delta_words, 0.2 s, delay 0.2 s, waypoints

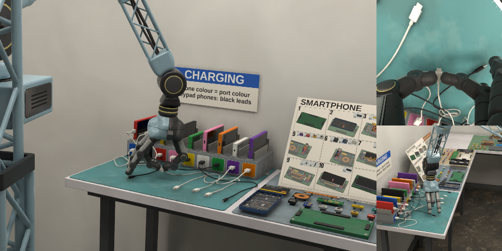R -62 463 1585, -8 100 5, -99 -7 -11, 5, tips 0 -16 158, 30 100 175, 0 12 160, -30 95 176. Camera 495, 1 20 98, 100 -5 0

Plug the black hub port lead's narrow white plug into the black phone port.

R left 15 down 5 near 20 cw 18 tipleft 3 close 5t500510495i500501500m500485491r500500500
